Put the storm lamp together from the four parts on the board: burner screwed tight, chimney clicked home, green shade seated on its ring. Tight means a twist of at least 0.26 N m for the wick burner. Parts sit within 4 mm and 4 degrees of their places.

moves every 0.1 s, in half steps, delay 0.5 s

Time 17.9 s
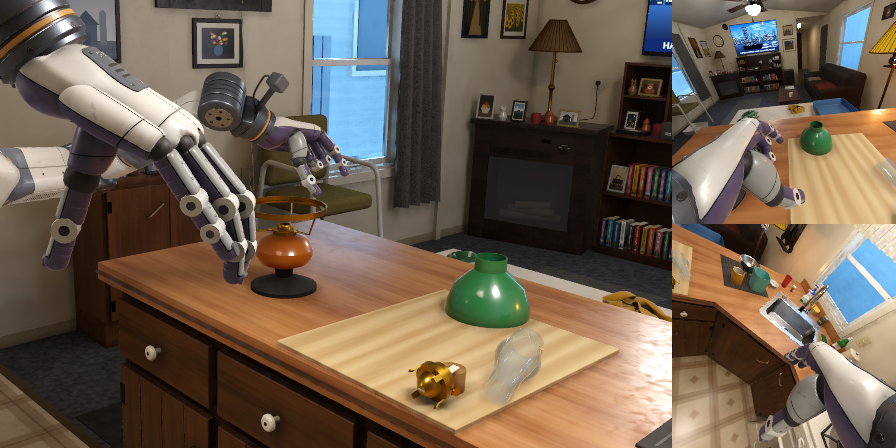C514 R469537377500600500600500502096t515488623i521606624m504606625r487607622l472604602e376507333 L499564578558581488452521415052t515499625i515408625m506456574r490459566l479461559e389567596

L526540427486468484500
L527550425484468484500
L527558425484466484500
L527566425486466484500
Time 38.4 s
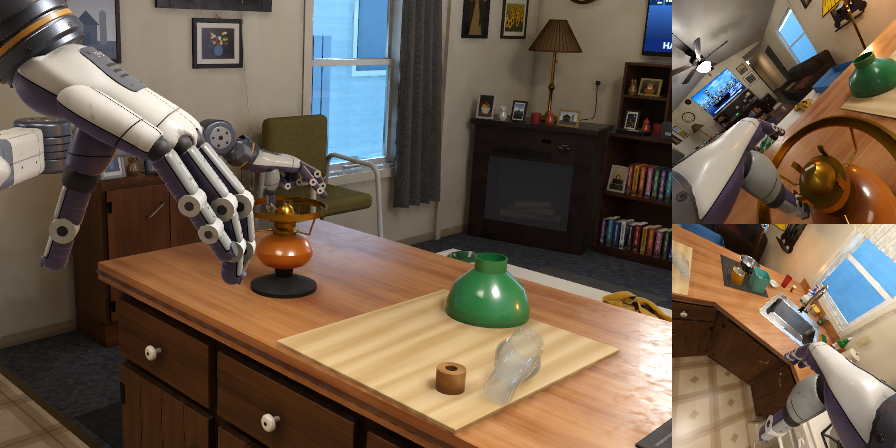C514 R469537377500600500600500502096t515488623i521606624m504606625r487607622l472604602e376507333 L483592654533593514414535463096t516513622i524396625m506393626r490460566l478461559e372557600

L523498449502498500500e474502511
L502496444505498493500t503499500
L482492441508498485500
L463490446509500479500
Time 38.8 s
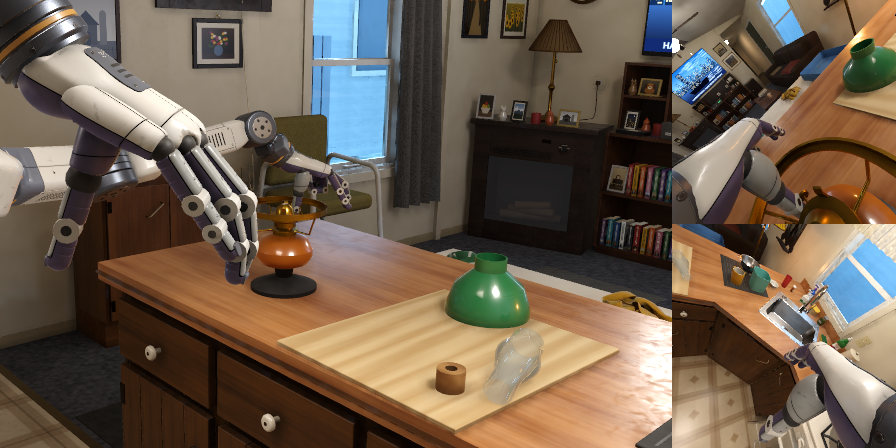C514 R469537377500600500600500502096t515488623i521606624m504606625r487607622l472604602e376507333 L494595655519598507410520461096t514514622i524396625m506393626r490460566l478461559e400566593

L450488455510500475500t503502499
L440488469510500475500t502502499
L433490485508502475500t503500500
L435492505505502480500t502498501
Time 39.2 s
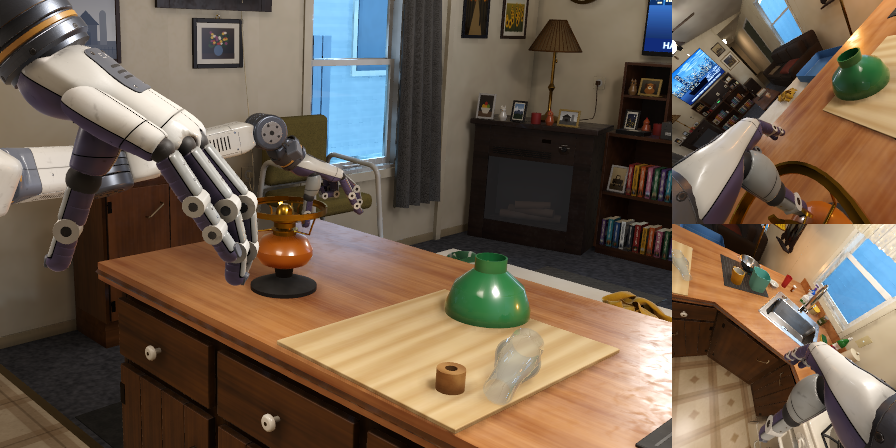C514 R469538377500600500600500502096t515488623i521606624m504606625r487607622l472604602e376507333 L499595643519598509410521461096t514510623i524396625m506393626r490460566l478461559e398565594

L443494520504502484500t501499500
L465498519503500490500t499500500
L486500510
Lt497501500
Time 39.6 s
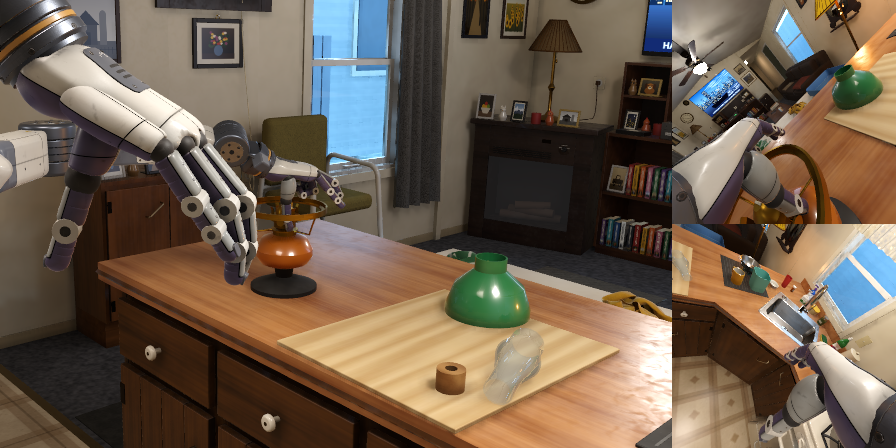C514 R469538377500600500600500502096t515488623i521606624m504606625r487607622l472604602e376507333 L489592636535592517415539463096t516509623i524396625m506393626r490460566l478461559e374558599

hold
Lt497500500
hold
Lt497500499
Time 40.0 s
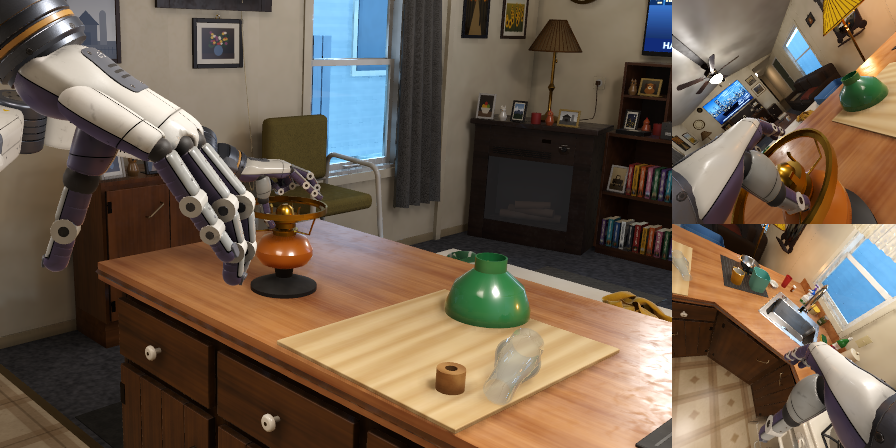C514 R469537377500600500600500502096t515488623i521606624m504606625r487607622l472604602e376507333 L480591639544588519420548465096t518507624i524396625m506393626r490460566l478461559e361547599

hold
L499500504
L493500523t498500500
L485502546500500502500
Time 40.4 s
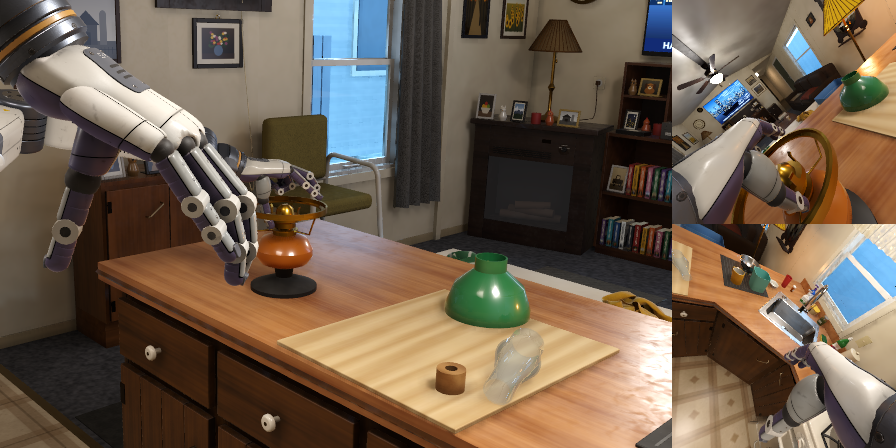C514 R469538377500600500600500502096t515488623i521606624m504606625r487607622l472604602e376507333 L480591639544588519419548465096t517508624i524396625m506393626r490460566l478461559e361547599

L493504564497500508500
L513506564494500513500
L534510557493502519500
L550510547493500523500
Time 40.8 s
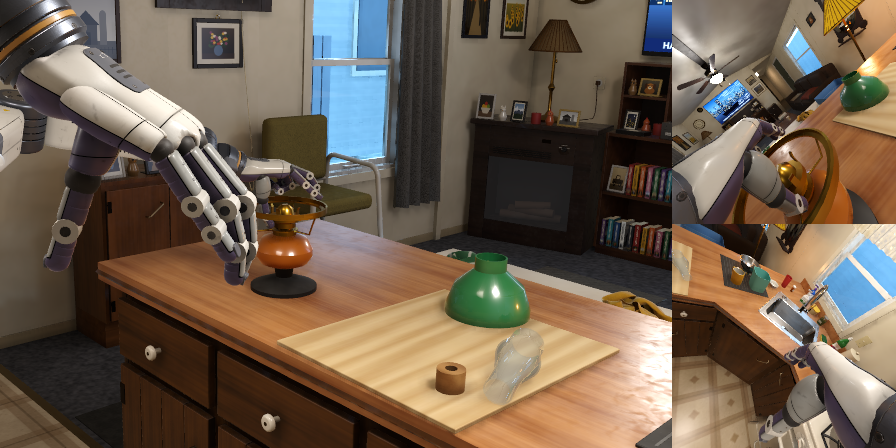C514 R469538377500600500600500502096t515488623i521606624m504606625r487607622l472604602e376507333 L480591639544588519419548465096t516508623i524396625m506393626r490460566l478461559e361547599

L560514533490500525500t497499500
L567514513488500527500
L568512489491500523500
L563506468496500518500t501498501
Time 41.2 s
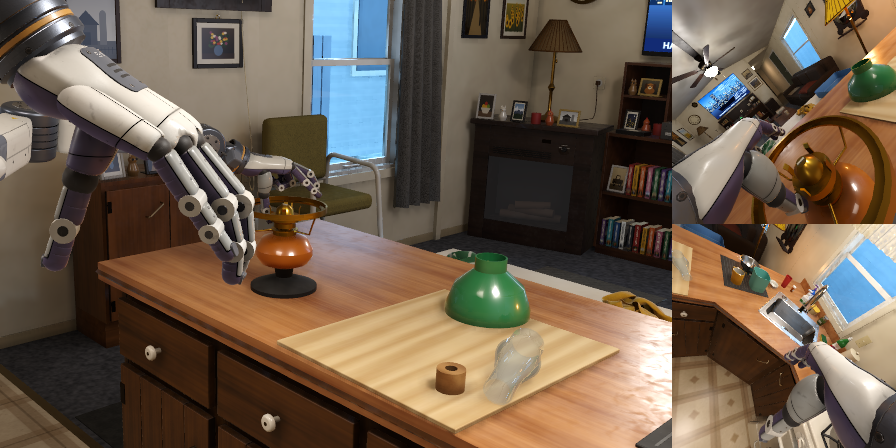C514 R469537377500600500600500502096t515488623i521606624m504606625r487607622l472604602e376507333 L480592651538591516417541463096t516508623i524396625m506393626r490460566l478461559e366551599

L547502456501498510500
L530498448502498502500t502499501e489500505
L506496442505498495500t503500500
L486492441506500487500
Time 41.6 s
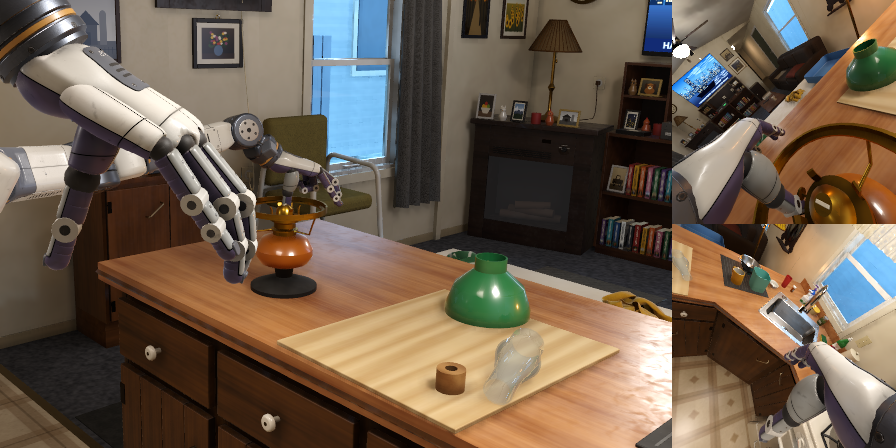C514 R469537377500600500600500502096t515488623i521606624m504606625r487607622l472604602e376507333 L491595656522597507411523461096t513509623i524396625m506393626r490460566l478461559e392566596

L465490445509500479500t504501500
L452488453510500475500
L440488467510500475500
L434490483510502475500
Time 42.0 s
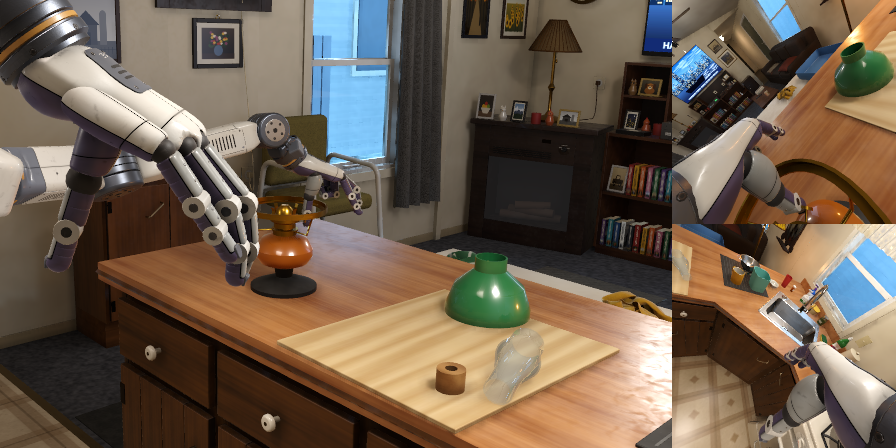C514 R469538377500600500600500502096t515488623i521606624m504606625r487607622l472604602e376507333 L500596648516599507410517461096t513507624i524396625m506393626r490460566l478461559e402565592

L433492503507502479500t502502499
L441494518504500482500
L463496519501500490500
L484500510t500501500
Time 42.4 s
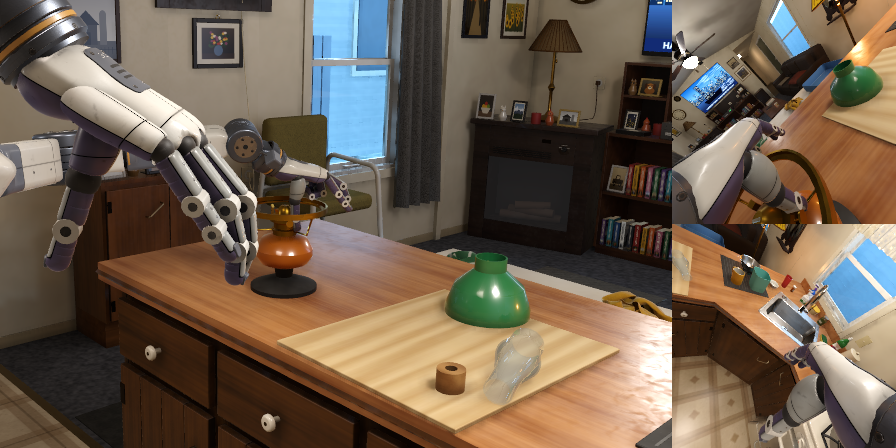C514 R469538377500600500600500502096t515488623i521606624m504606625r487607622l472604602e376507332 L493594637530594514413533462096t515507624i524396625m506393626r490460566l478461559e381562599

Lt498501500
hold
Lt497501500
Lt497500500
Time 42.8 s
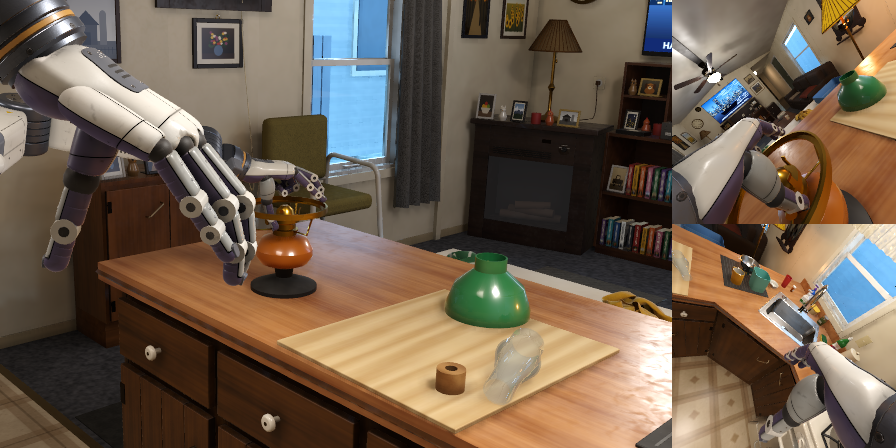C514 R469538377500600500600500502096t515488623i521606624m504606625r487607622l472604602e376507332 L481592638543588519419547465096t518507624i524396625m506393626r490460566l478461559e363548599

hold
Lt497500500
L499502504t497500499
L493500523
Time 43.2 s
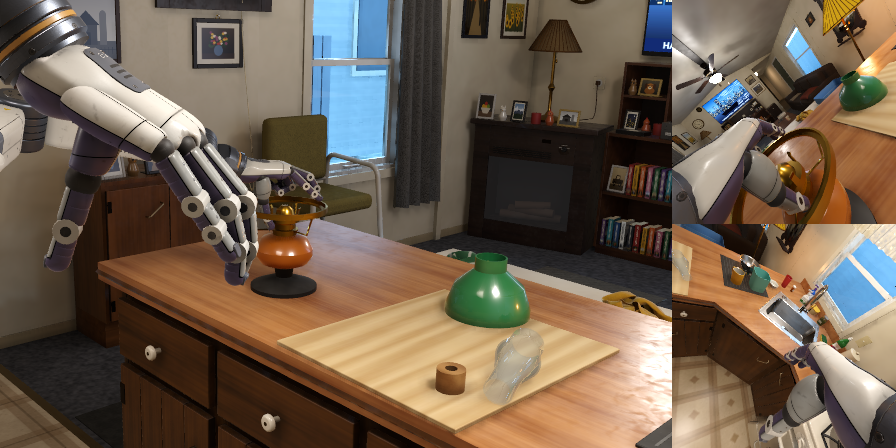C514 R469538377500600500600500502096t515488623i521606624m504606625r487607622l472604602e376507332 L480592639544588518419547465096t518508624i524396625m506393626r490460566l478461559e361546599

L485500546
L493502562499500506500
L511506564496500514500
L534508557491500519500t497499500
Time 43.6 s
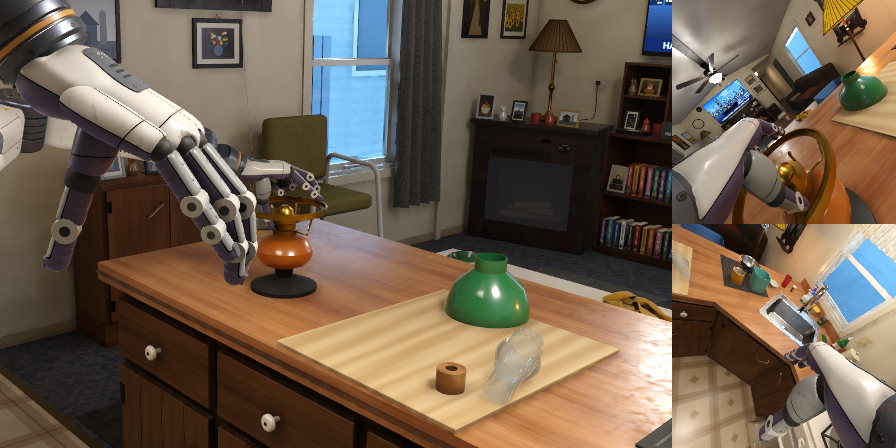C514 R469538377500600500600500502096t515488623i521606624m504606625r487607622l472604602e376507332 L480592639543588518419547465096t516508624i524396625m506393626r490460566l478461559e361546599

L548510549491500523500
L558514532490500525500
L565514515490500525500
L568510491493500523500
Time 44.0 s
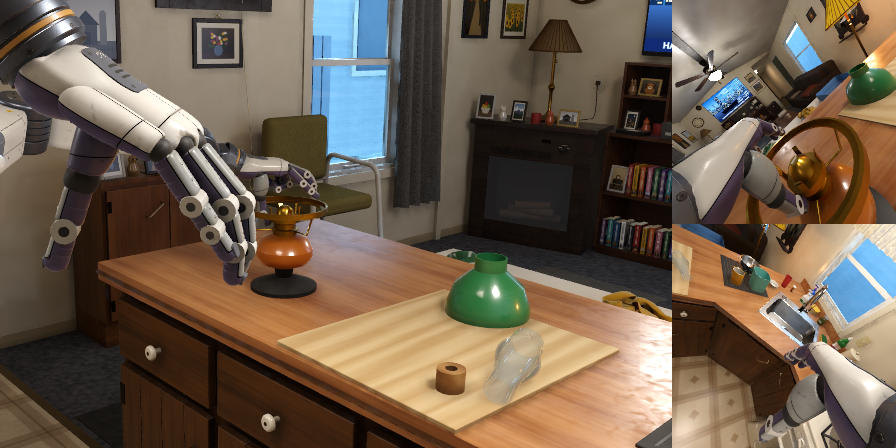C514 R469537377500600500600500502096t515488623i521606624m504606625r487607622l472604602e376507332 L478592648541589518418545464096t516508623i524396625m506393626r490460566l478461559e363547599

L564506473495500520500
L549502456t502499501
L532498448t503499501e492502503
L508496445505498495500e444502524
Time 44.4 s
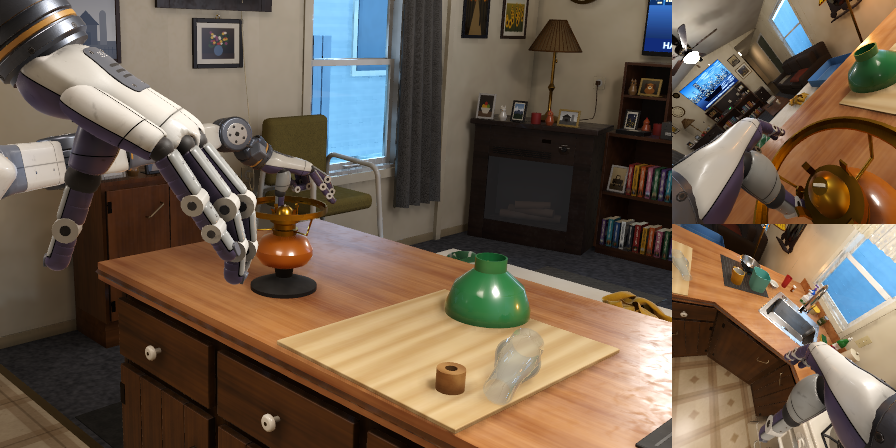C514 R469537377500600500600500502096t515488623i521606624m504606625r487607622l472604602e376507333 L488595657526596510412528462096t513509622i524396625m506393626r490460566l478461559e383563598

L490494442506498487500t504500500e417498533
L469492445507500481500
L455490449509500477500t504501500
L442488466510500475500
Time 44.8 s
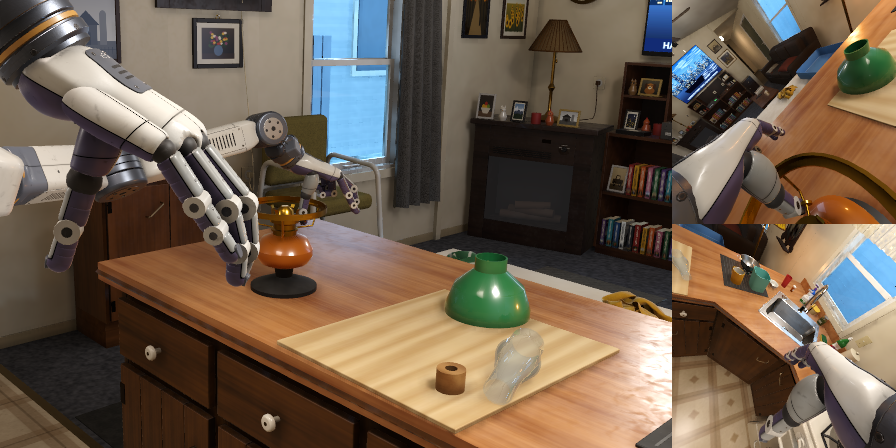C514 R469538377500600500600500502096t515488623i521606624m504606625r487607622l472604602e376506333 L499596650516599506409517461096t512508623i524396625m506393626r490460566l478461559e404565591

L434488479510502475500
L434490499507502477500t502502500
L438494513504500482500
L459496518501500490500
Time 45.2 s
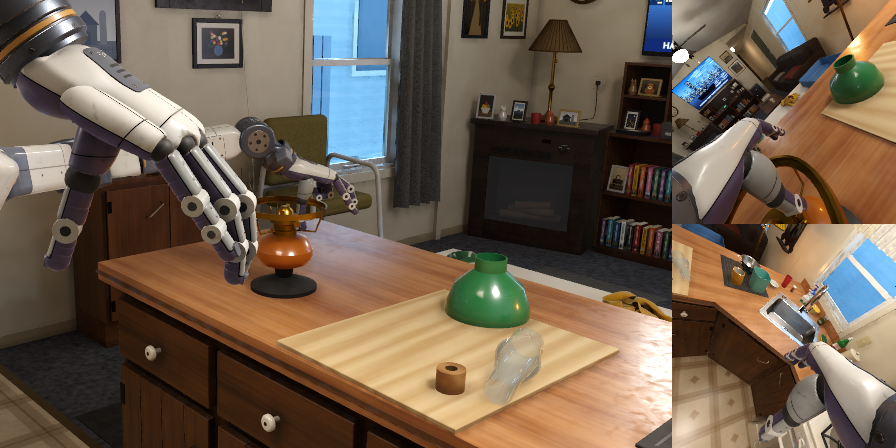C514 R469538377500600500600500502096t515488623i521606624m504606625r487607622l472604602e376507333 L496595639525596512412528462096t515507623i524396625m506393626r490460566l478461559e388564597

L484496510501500496500t499501500
L502480498t498501499
L505462491500500502500
L503448490t498502500
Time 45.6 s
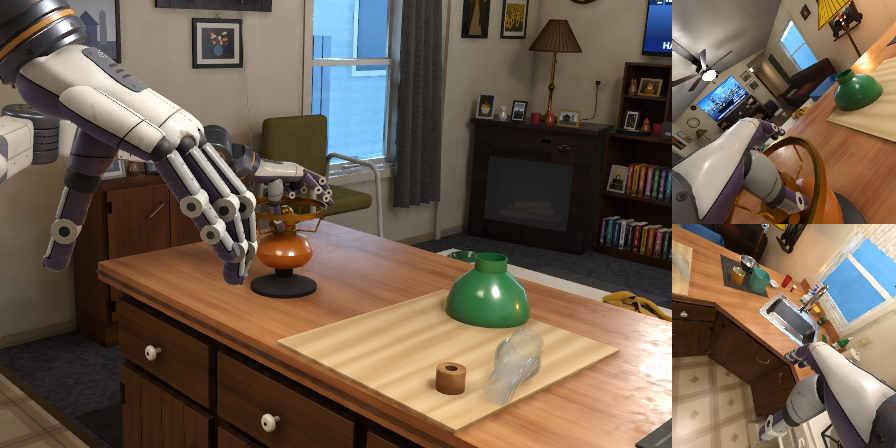C514 R469538377500600500600500502096t515488623i521606624m504606625r487607622l472604602e376507333 L484592636541590518418545465096t518507624i524396625m506393626r490460566l478461559e366552600

L501446494t498504500
L500462500
L500484502
hold
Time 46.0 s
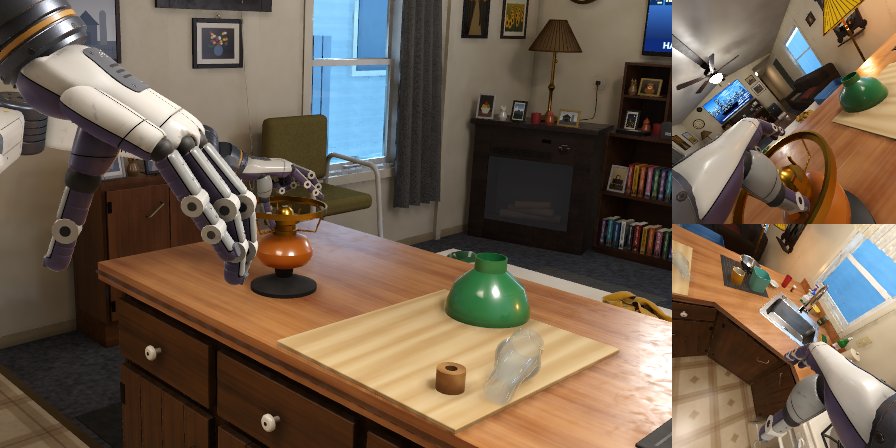C514 R469538377500600500600500502096t515488623i521606624m504606625r487607622l472604602e376507333 L481589638543588519419547465096t517508623i524396625m506393626r490460566l478461559e361547599

hold
hold
L498502500495492503500t500490502i500511501m501511500
L498502502491482509500t500489502i500512501m501512500
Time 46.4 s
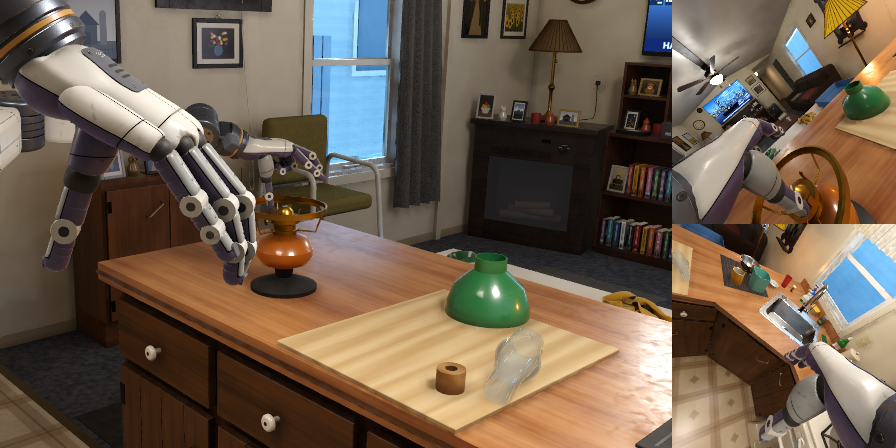C514 R469538377500600500600500502096t515488623i521606624m504606625r487607622l472604602e376507333 L481580637543589519419547465096t515512623i524396625m506393626r490460566l478461559e361547599

L499502504488474512500t500493501i500509500m500511500
L497504506486470514500t500497499
L495504507486468514500
L495502505486466514500t500497500
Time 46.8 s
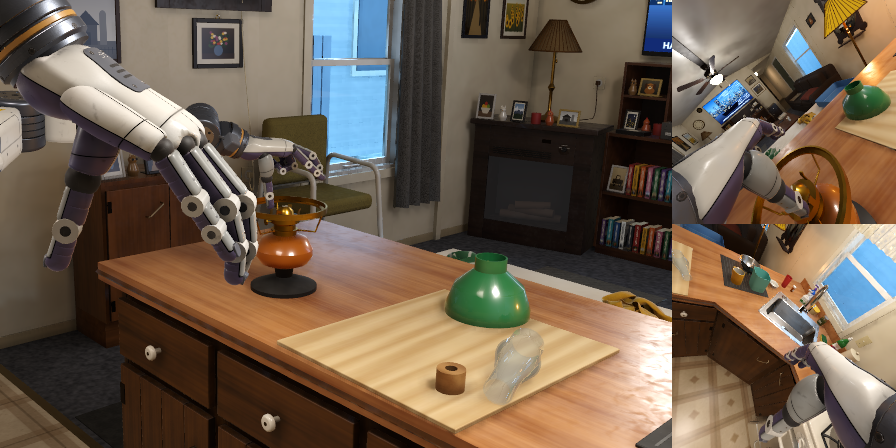C514 R469538377500600500600500502096t515488623i521606624m504606625r487607622l472604602e376507333 L481581637543589519419546465096t515512623i524396625m506393626r490460566l478461559e361547599

L497502506486468514500t500494501i500503500m500504499r500500499
L497504506486468514500t500498500i500500499m500501500r500501500
L497506508486468516500i500499500
L495506505486468516500r500500501
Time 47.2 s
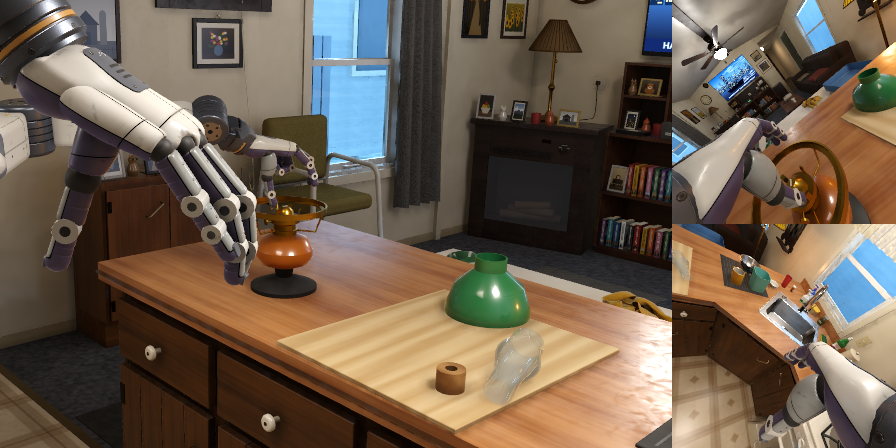C514 R469538377500600500600500502096t515488623i521606624m504606625r487607622l472604602e376507333 L480582638531594517424535446079t515501625i524407626m506407626r490460566l478461559e364549599

L495504505486468514500t500501500m500499500
L495504505486468514500
L495510505486470514500
L497516506488472514500
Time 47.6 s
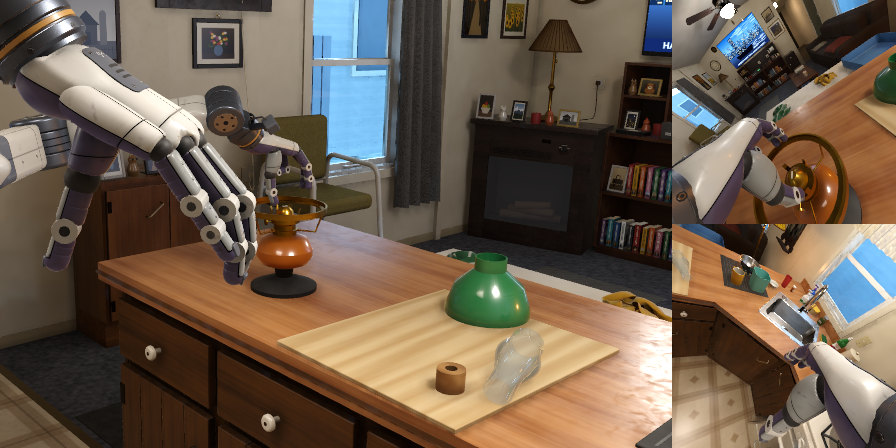C514 R469537377500600500600500502096t515488623i521606624m504606625r487607622l472604602e376507333 L478582639518598513436521426074t515497625i524409625m506409625r490460566l478461559e372555600

L497530504492482511500
L500544502497492506500
L498552502
L498548500
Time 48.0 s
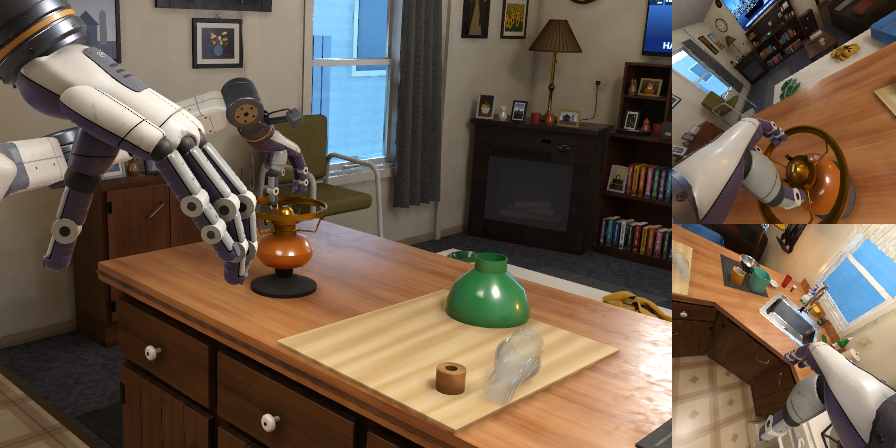C514 R469537377500600500600500502096t515488623i521606624m504606625r487607622l472604602e376507333 L477583640506600505453507412076t515499624i524407626m506407626r490460567l478461559e383562598

L500530500
hold
hold
L500500498
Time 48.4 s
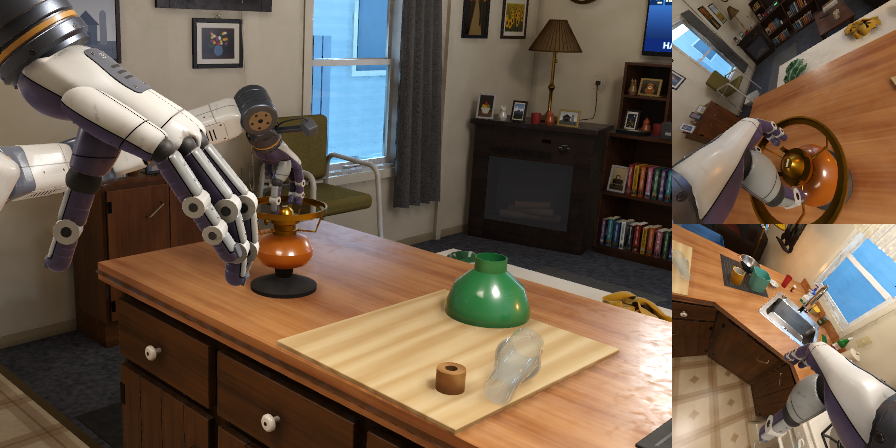C514 R469538377500600500600500502096t515488623i521606624m504606625r487607622l472604602e376507333 L476590640500600500463500407077t515499624i524407626m506407626r490460567l478461559e389565596

hold
Lt500495500i500504500m500505500
hold
Li500504500m500505500
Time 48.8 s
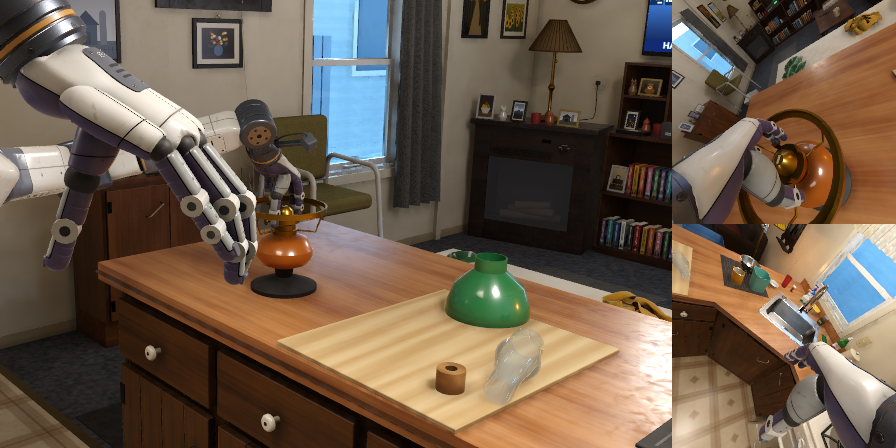C514 R469538377500600500600500502096t515488623i521606624m504606625r487607622l472604602e376507333 L476596640500600500463500407076t515499624i524407626m506407626r490460567l478461559e388566597

Lt500496500i500504500m500505500
Lt500496500i500504500m500505500
Lt500496500i500504500m500505500
Lt500496500i500504500m500505500
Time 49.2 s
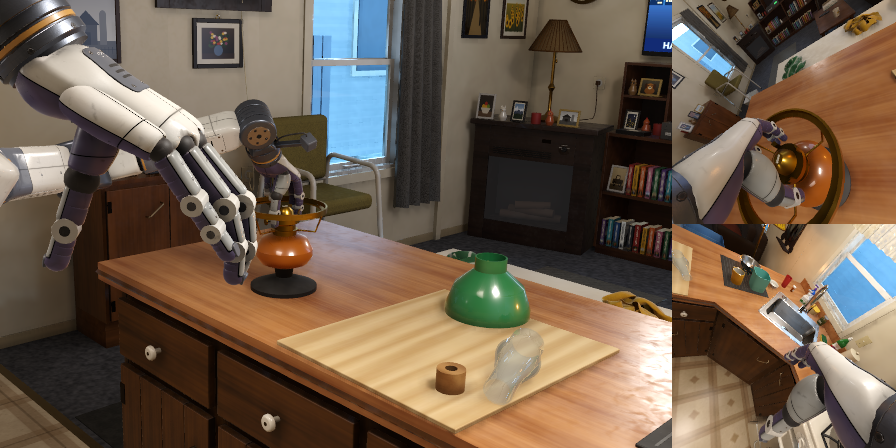C514 R469537377500600500600500502096t515488623i521606624m504606625r487607622l472604602e376507333 L476596640500600500463500407072t515496625i524409626m506410626r490460567l478461559e388566597

Lt500496500i500505500m500505500
Lt500501500i500504500m500501500
Li500505500
Lt500494500i500502500m500504499r500500499
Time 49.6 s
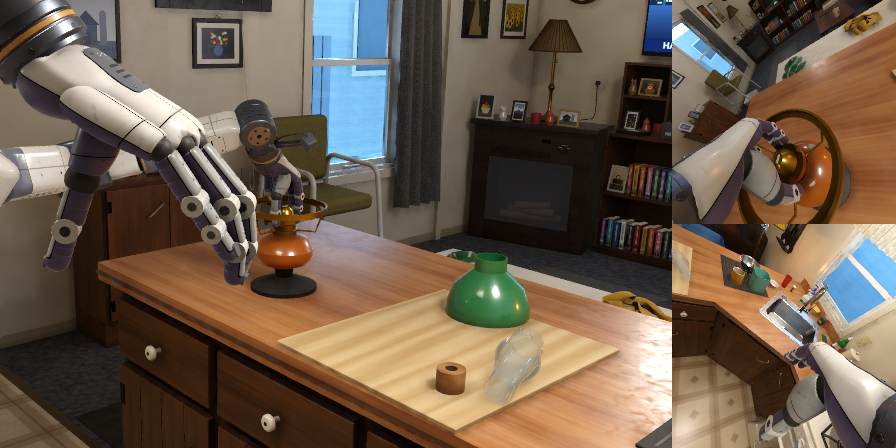C514 R469538377500600500600500502096t515488623i521606624m504606625r487607622l472604602e376507333 L476596640500600500463500407061t515491624i524414626m506416626r490460567l478461559e388566597

Lt501482498i499508499m500509498r500500497l501500498
Lt502471495i499513498m500514496
Lt502469494i499515498m500515496r500500497l501499497
L500498500500508500500t502469493i499517497m500517495r500500497
L500498500500524500500i498517497m500517496r500500497l500500498
L500498500500536498500r500500497l500500498
L500498500500540498500r500500497l500500498
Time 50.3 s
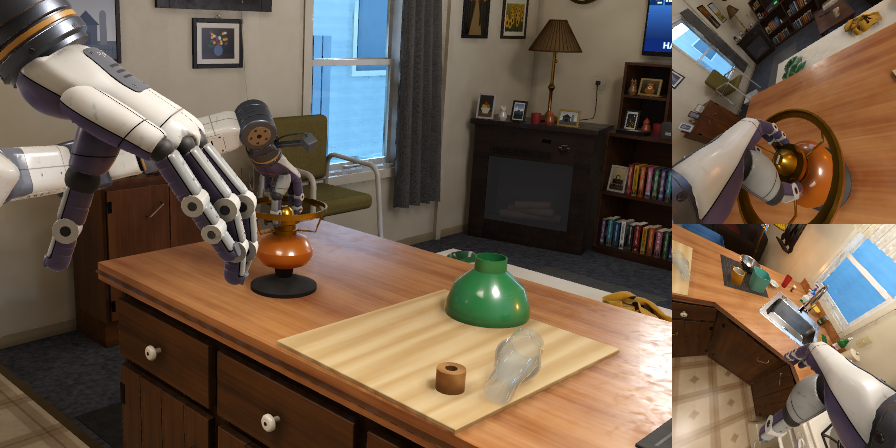C514 R469538377500600500600500502096t515488623i521606624m504606625r487607622l472604602e376507333 L476596640500600500463500407054t515489625i524420626m506419625r490460565l479461559e388566597

L500498500500540500500
L500498500500540500500r500499497l500499498
L500498500500538500500
L500498500500538500500
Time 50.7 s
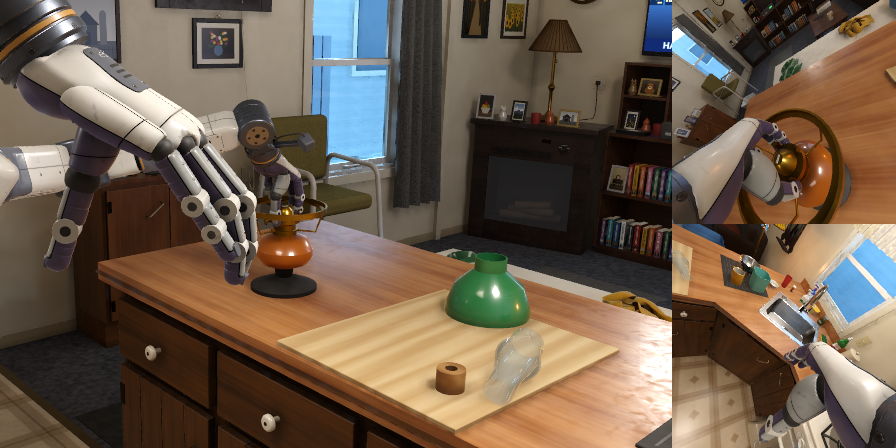C514 R469538377500600500600500502096t515488623i521606624m504606625r487607622l472604602e376507333 L476596640500600500456500410052t515488624i524420625m506420625r490460562l479460556e386565597

L500498500500540500500t501469493r499499499l500499499
L500498500500540500500
L500498500500540500500
L500500500498540500500r500498499l500500499
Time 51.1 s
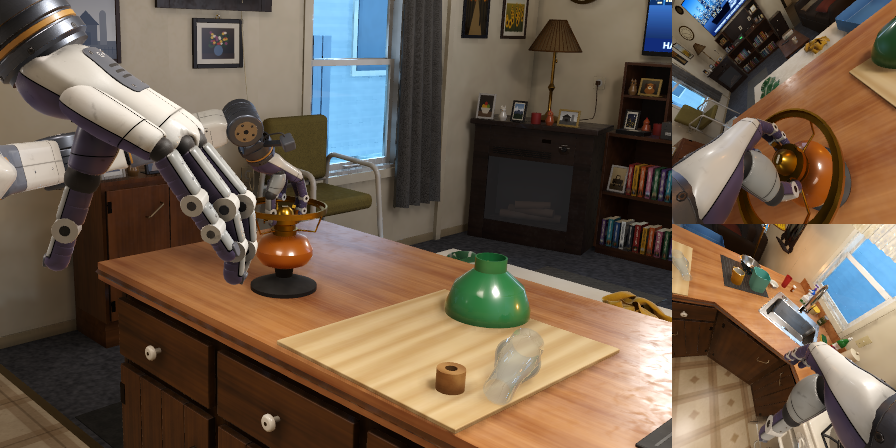C514 R469537377500600500600500502096t515488623i521606624m504606625r487607622l472604602e376507333 L476596640500600500433500426052t516488624i524420625m506420625r491460558l479460553e381563598

L500500500498540500500
L498498498500540500500e512498500
L500498498500540500500t498469493
L500500498500540500500
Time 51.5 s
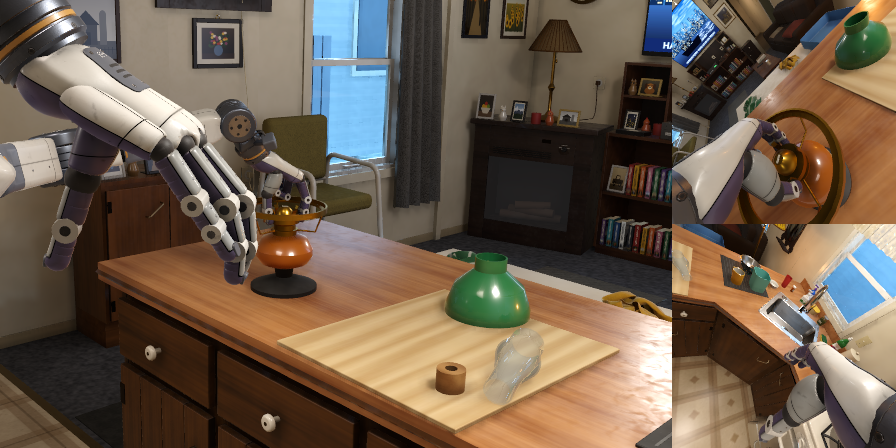C514 R469537377500600500600500502096t515488623i521606624m504606625r487607622l472604602e376507333 L476596640500600500415500447052t516488624i524420625m506421625r490459557l478458552e380562599

L498500498500542500500
L498500498500542500500t495469493m501515496
L499498496500534500500
L499498496500520500500t491469493
